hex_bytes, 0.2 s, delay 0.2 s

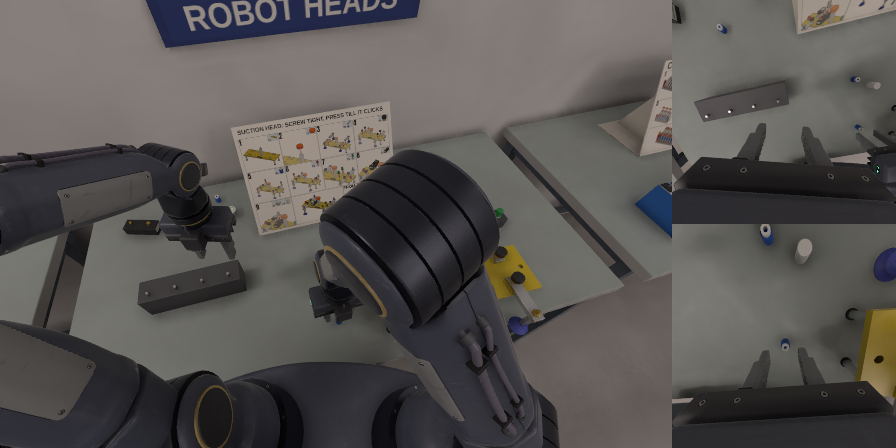R 5 678 246, 0 100 0, 96 0 27, 39. L -240 531 318, 0 100 0, 100 0 -2, 50. Base. Head 1 54. Camera 1596, 0 81 59, 100 0 0

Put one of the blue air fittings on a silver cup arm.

803802835800800800A498008008008008008008B1800800800800800
